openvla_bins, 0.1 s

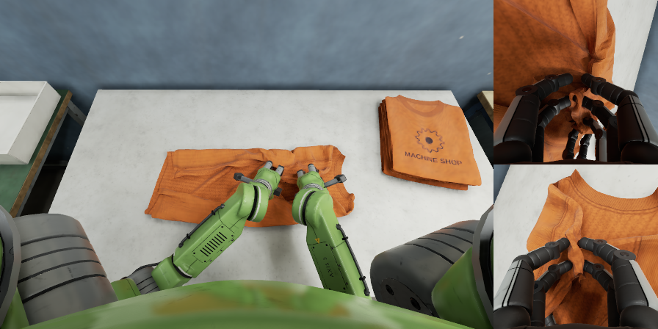R 214 46 738, 27 -21 94, 50 86 4, 12, tips 19 -15 146, 18 13 146, -18 13 146, -18 -13 146. L 87 37 745, 32 -19 93, 29 -91 -29, 10, tips 19 14 146, 18 -12 145, -18 -13 145, -18 13 145. Base. Head 0 63. Camera 719, 0 -45 -89

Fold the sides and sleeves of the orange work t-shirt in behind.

128 128 127 128 128 128 60 128 128 128 128 128 128 128 128 128 128 128 128 128 128 127 128 128 128 51 128 128 128 128 128 128 128 128 128 128 128 128 128 128 128 128 128
